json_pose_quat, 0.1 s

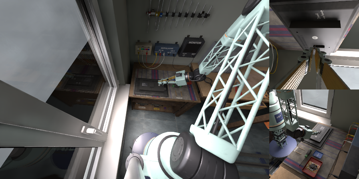R 656 -3 121, 14 80 -59, -98 19 2, 8. Camera 49 216 882, 54 5 -84, 9 -100 0
{"arm": {"position": [0.656, -0.003, 0.121], "rotation": [0.345, -0.562, 0.691, 0.296], "gripper": 0.008}}

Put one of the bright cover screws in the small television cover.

{"arm": {"position": [0.624, 0.037, 0.118], "rotation": [0.434, -0.479, 0.697, 0.309], "gripper": 0.000}}
